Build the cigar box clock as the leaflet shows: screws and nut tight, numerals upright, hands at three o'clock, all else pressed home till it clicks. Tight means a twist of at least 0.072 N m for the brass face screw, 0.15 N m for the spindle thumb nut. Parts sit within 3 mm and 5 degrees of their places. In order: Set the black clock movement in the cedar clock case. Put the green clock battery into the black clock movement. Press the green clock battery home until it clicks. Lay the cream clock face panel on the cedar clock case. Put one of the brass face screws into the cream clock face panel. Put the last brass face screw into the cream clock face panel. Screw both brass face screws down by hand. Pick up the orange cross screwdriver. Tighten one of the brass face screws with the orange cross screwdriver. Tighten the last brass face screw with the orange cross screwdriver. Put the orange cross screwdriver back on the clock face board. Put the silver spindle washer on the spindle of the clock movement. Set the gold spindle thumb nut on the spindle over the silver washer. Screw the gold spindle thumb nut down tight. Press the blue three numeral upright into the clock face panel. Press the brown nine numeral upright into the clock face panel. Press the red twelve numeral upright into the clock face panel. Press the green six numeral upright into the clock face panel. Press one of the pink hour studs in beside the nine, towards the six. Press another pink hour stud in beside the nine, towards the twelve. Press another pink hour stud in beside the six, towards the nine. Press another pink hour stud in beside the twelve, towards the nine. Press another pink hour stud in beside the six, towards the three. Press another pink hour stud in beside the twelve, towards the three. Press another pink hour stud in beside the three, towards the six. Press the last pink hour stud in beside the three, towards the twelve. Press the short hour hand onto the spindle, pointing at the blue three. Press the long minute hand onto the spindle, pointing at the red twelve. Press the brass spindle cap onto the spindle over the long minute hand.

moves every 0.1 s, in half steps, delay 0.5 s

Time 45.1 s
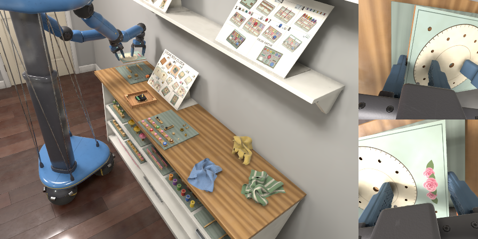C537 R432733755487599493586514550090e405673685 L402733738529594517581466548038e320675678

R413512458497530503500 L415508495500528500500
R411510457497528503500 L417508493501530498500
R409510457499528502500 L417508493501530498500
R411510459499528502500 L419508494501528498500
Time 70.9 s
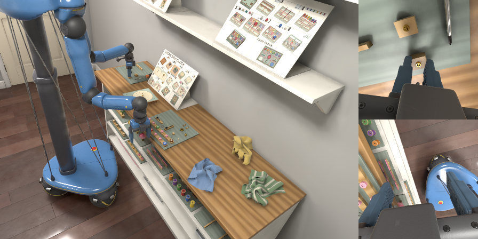C537 R474741512500600500415500447088e403698546 L426757713500600500516500401022e365698661

hold
hold
hold
hold
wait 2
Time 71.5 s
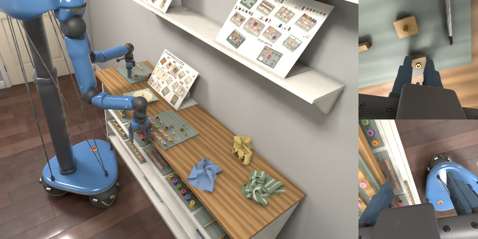C537 R474741512500600500415500447088e403698546 L426757713500600500516500401008e365698661

hold
L500476500500498500500
L501454496500492500500
L514452479500480500500
L529462462500470500500
L544478444500466500500
L554494428498464499500
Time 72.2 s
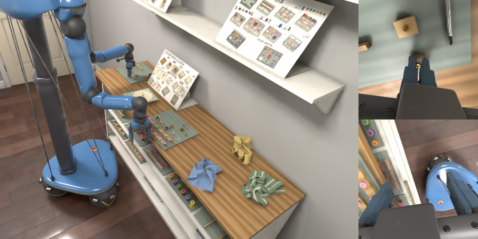C537 R474741512500600500415500447088e403698546 L426755713500600500517500401008e365698661

L558500423498462499500
L558500423498462499500
L556500422498464499500
L556500422498464499500
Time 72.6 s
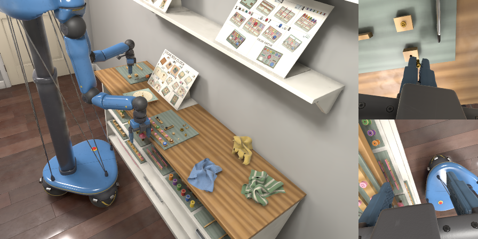C537 R474740512500600500415500447088e403698546 L431747707500600501533501406008e366698660

L558498423498462499500
L558498423500462500500
L558500421501464498500
L558500423499464497500
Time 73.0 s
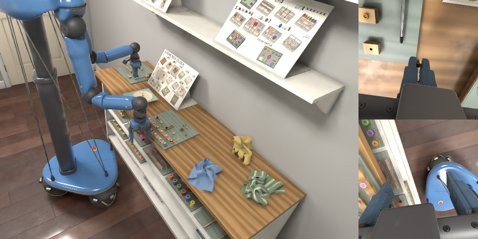C537 R474741512500600500415500447088e403698546 L443747690500600500558500419008e371698659

L558500423498462499500
L558498423498462499500
L558498423498464499500
L556500422498464499500
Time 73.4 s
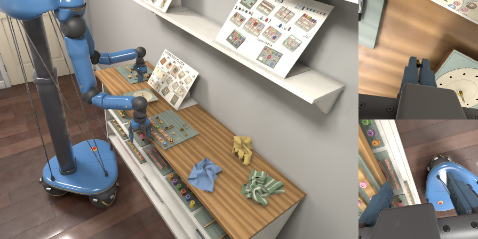C537 R474741512500600500415500447088e403698546 L458747670500600501581501441008e379696657

L555500424500462500500
L554500428501464498500
L537512450499476497500
L518524475498486499500
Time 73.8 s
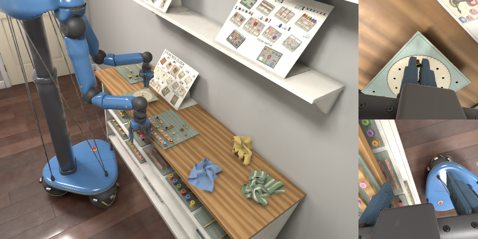C537 R474741512500600500415500447088e403698546 L469747655500600500593500464008e391692653

L505518491
hold
hold
hold
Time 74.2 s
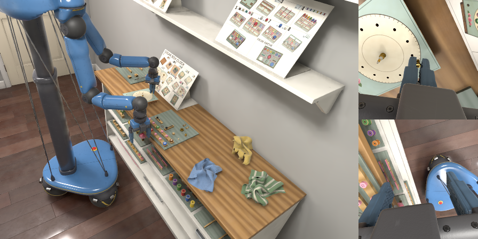C537 R474741512500600500415500447088e403698546 L482748638500600500600500491008e402686647

L500510500
L502518501
L502520501
L500518500
